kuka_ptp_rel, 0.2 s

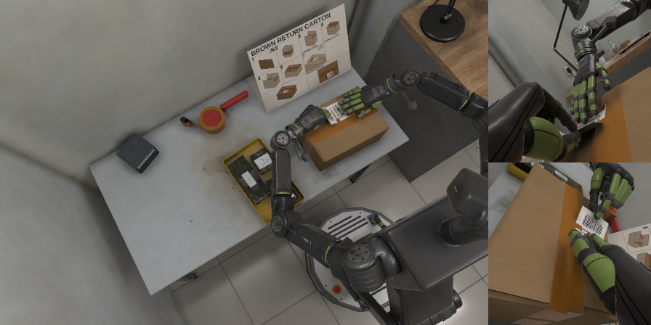R joints 53 45 -56 85 94 -64 -50, 514 -180 115, 3 6 -100, 26 96 7, 30, tips 55 104 74, 27 143 97, 4 154 101, -18 145 97, -40 123 85. L joints 43 21 -42 69 118 -54 -79, 545 -16 158, 12 -70 -71, -13 70 -71, 0, tips 15 -40 124, 16 -55 125, 6 -45 62, -10 -43 56, -22 -42 51. Torso joints 424. Base. Camera 147 449 1482, 28 -8 -96, -46 -89 -6

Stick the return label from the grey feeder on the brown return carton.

R: PTP_REL {A1 0.00, A2 0.02, A3 0.00, A4 0.05, A5 -0.02, A6 0.01, A7 0.04}
R: GRIP(28.3)
L: PTP_REL {A1 -0.02, A2 0.03, A3 0.01, A4 0.05, A5 0.01, A6 0.01, A7 0.01}
L: GRIP(10.2)
L: SET_thumb({thumb_x -0.4, thumb_y 10.6, thumb_z -0.1})
L: SET_index({index_x -0.9, index_y -7.1, index_z -0.1})
L: SET_middle({middle_x 0.0, middle_y 1.0, middle_z 4.6})
L: SET_ring({ring_x 0.1, ring_y 1.7, ring_z 4.1})
L: SET_little({little_x -0.4, little_y 1.0, little_z 3.6})
